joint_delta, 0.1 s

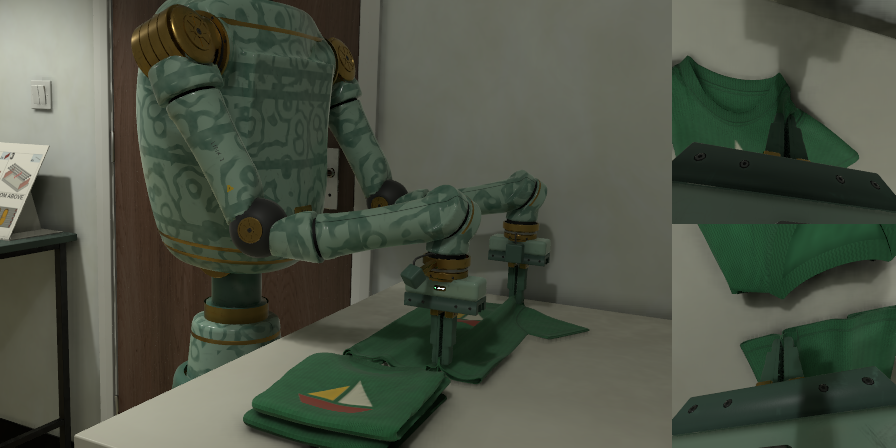R joints 29 -3 -15 79 138 128 60, 481 -143 813, 1 0 -100, -100 0 -1, 4. L joints 26 7 -1 82 54 -130 138, 477 285 812, 0 1 -100, 100 1 0, 4. Torso joints 380. Base. Camera 839 -1151 1165, -47 87 -15, 88 48 3

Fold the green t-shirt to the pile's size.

R489514481546482548492501 L489485520539517445522496 B500500500
